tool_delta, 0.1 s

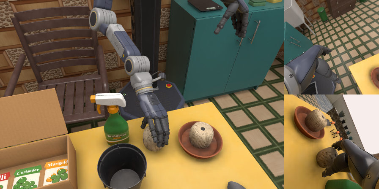R 31 561 405, -14 91 -39, 61 -23 -76, 96, tips 15 -10 124, 21 103 125, 4 104 125, -12 104 122, -28 103 103. L 311 336 678, -16 93 -32, -93 -25 -27, 96, tips 15 12 123, 21 -106 124, 4 -106 125, -13 -107 122, -28 -104 102. Camera 614, -1 68 73, 100 1 0

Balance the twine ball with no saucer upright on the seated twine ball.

R500500508500500500499t500502501i500499500m500499500r500498500l500498501 L500500500500500500500
